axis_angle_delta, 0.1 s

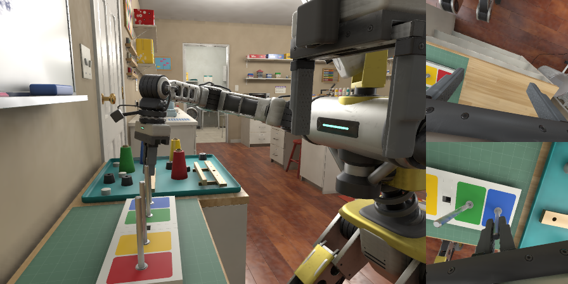R 487 -219 112, 11 3 -99, 31 -95 0, 9. L 340 253 269, 0 0 -100, 0 100 0, 110. Base. Camera 535 459 304, -30 -94 -18, -95 31 0

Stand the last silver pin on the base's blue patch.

right position: 0.0 0.0 -0.1; gripper: 2.8
left position: 0.0 0.0 0.0
